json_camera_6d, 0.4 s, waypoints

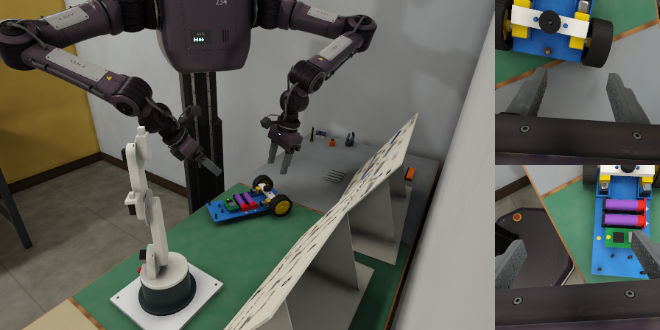R -117 -6 896, 56 54 63, 50 39 -77, 110. L 95 0 957, -19 88 43, -47 -46 75, 62. Base. Camera 546, 0 -89 -45
{"right": {"position": [-0.117, -0.006, 0.896], "rotation": [0.661, -0.749, 0.054, 0.504, 0.389, -0.772], "gripper": 0.110}, "left": {"position": [0.095, 0.000, 0.957], "rotation": [-0.860, 0.057, -0.507, -0.473, -0.463, 0.750], "gripper": 0.062}, "base": [0.000, 0.000, 0.000]}

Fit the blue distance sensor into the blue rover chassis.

{"right": {"position": [-0.117, -0.006, 0.896], "rotation": [0.661, -0.748, 0.054, 0.504, 0.389, -0.771], "gripper": 0.110}, "left": {"position": [0.214, -0.048, 1.023], "rotation": [-0.841, 0.274, -0.466, -0.541, -0.453, 0.709], "gripper": 0.062}, "base": [0.000, 0.000, 0.000]}
